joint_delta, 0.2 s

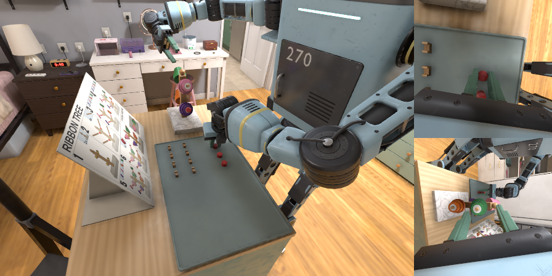R joints 83 83 -87 67 149 -106 -27, 325 -510 265, -17 87 -46, -12 45 89, 54. L joints 67 3 -93 88 65 -66 159, 315 -130 30, -9 -33 -94, -96 28 0, 20. Torso joints 510. Base. Camera 637 368 530, -39 -68 -62, -88 47 4

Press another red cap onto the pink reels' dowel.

R501501501503500500501500 L514510516518522521493480
